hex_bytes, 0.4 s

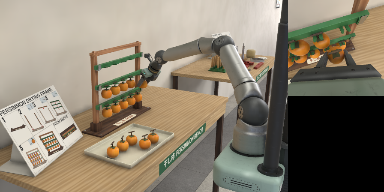R -9 508 1901, -46 77 44, 70 0 72, 51. Base. Camera 714, 0 29 96, 100 0 0

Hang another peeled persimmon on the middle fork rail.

96A9C589B8447F17B78BA800800800
